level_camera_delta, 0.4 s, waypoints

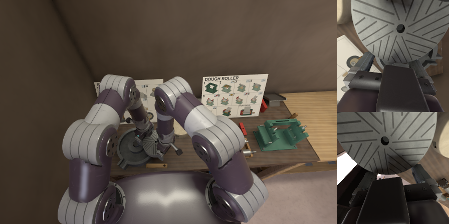R -9 818 309, 2 100 -3, 57 2 82, 94. L -128 819 392, 1 100 2, -57 2 -82, 94. Base. Camera 929, 0 82 57, 100 0 0

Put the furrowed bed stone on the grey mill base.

R413497523504499502500 L432503507498499501500 B500500500
